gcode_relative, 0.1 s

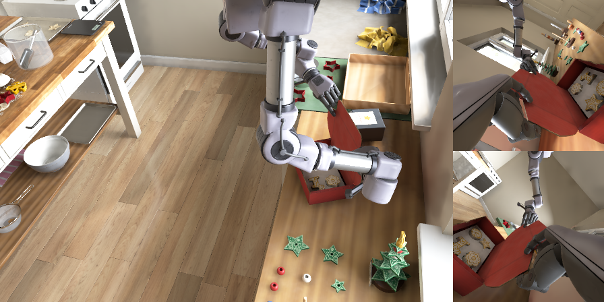R 294 -151 192, 31 48 -82, -11 88 47, 26, tips 15 18 125, 23 74 126, 5 44 74, -11 40 66, -27 38 60. L 276 132 192, 48 -42 -77, -1 88 -48, 29, tips 14 -16 124, 23 -76 126, 5 -43 74, -11 -40 66, -27 -38 60. Base. Camera -113 -967 1138, -1 71 -70, 99 -8 -10

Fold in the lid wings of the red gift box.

T1 G91 G1 X-1.7 Y1.2 Z0.0 A0.4 B0.0 C-4.1 S25.9
T2 G91 G1 X-2.6 Y-1.2 Z0.0 A0.0 B0.3 C3.4 S28.1
